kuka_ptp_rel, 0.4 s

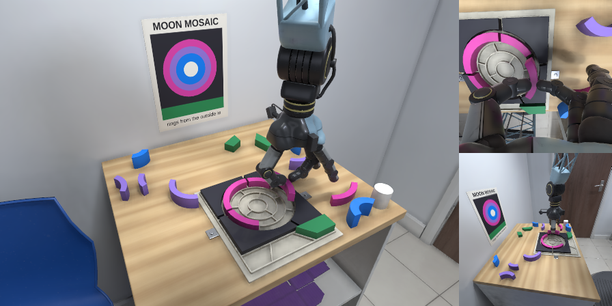R joints -14 42 -26 121 42 26 40, 605 -71 60, 1 0 -100, 9 -100 0, 7, tips 0 -19 158, 30 103 172, 0 11 160, -30 108 170. Torso joints 530. Base. Camera 161 209 470, 80 -25 -55, -30 -95 -1

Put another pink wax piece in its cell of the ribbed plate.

PTP_REL {A1 0.50, A2 0.53, A3 0.54, A4 -0.19, A5 0.34, A6 -0.42, A7 -0.36}
GRIP(0.0)
